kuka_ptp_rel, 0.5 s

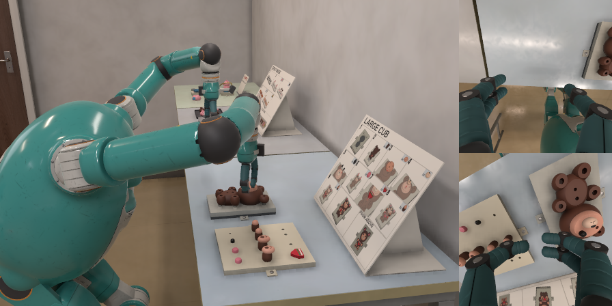R joints 128 54 -80 105 104 -88 4, 474 -55 99, 1 1 -100, 26 97 1, 17, tips 0 -18 130, 12 17 130, -12 16 131. L joints 132 100 -72 124 -61 102 -28, 386 293 194, 0 0 -100, 9 -100 0, 94, tips 0 56 146, 12 -55 147, -12 -55 147. Torso joints 346. Base. Camera 371 -1196 596, 4 95 -32, 100 -5 -2

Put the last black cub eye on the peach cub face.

R: PTP_REL {A1 -5.84, A2 14.78, A3 3.50, A4 13.13, A5 -0.78, A6 -0.46, A7 -33.67}
R: GRIP(17.1)
L: PTP_REL {A1 -0.33, A2 0.04, A3 -0.22, A4 0.15, A5 -0.21, A6 -0.35, A7 -0.09}
L: GRIP(94.5)
SET_torso({t1 2.0})
